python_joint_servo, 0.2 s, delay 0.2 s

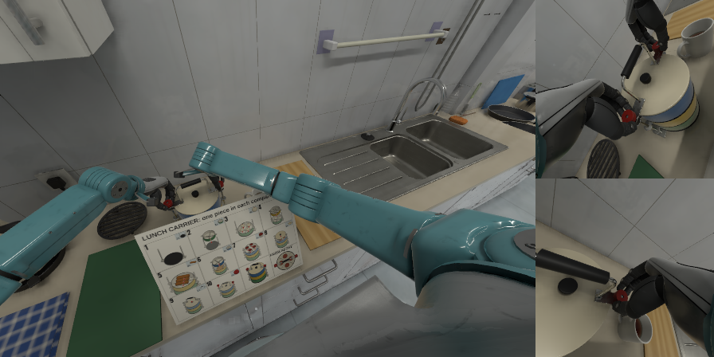R joints 58 4 -55 62 11 -82 67, 611 -85 185, 0 1 -100, 92 -39 -1, 20, tips 14 29 124, 24 63 125, 6 64 125. L joints 64 22 -68 70 53 -54 15, 599 95 185, 0 1 -100, -86 51 1, 19, tips 15 -31 124, 23 -66 125, 6 -65 124. Torso joints 438. Base. Head -26 45. Camera 104 -35 684, 64 -31 -70, -44 -90 0
right.servo_j([1.015, 0.069, -0.958, 1.077, 0.195, -1.432, 1.175])
right.gripper.move(0.020)
right.move_thumb(0.014, 0.029, 0.124)
right.move_index(0.024, 0.063, 0.125)
right.move_middle(0.006, 0.064, 0.125)
left.servo_j([1.117, 0.385, -1.191, 1.219, 0.917, -0.949, 0.263])
left.gripper.move(0.019)
left.move_thumb(0.015, -0.031, 0.124)
left.move_index(0.023, -0.066, 0.125)
left.move_middle(0.006, -0.065, 0.124)
torso.move(0.438)
base.move(0.000, 0.000, 0.000)
head.move(-0.451, 0.782)

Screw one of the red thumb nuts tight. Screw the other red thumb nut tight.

right.servo_j([1.035, 0.082, -1.004, 1.082, 0.225, -1.428, 1.203])
right.gripper.move(0.023)
right.move_thumb(0.014, 0.028, 0.124)
right.move_index(0.024, 0.065, 0.125)
right.move_middle(0.006, 0.066, 0.125)
left.servo_j([1.116, 0.391, -1.194, 1.231, 0.912, -0.940, 0.278])
left.gripper.move(0.023)
left.move_thumb(0.015, -0.029, 0.124)
left.move_index(0.024, -0.068, 0.125)
left.move_middle(0.006, -0.067, 0.124)
head.move(-0.449, 0.782)
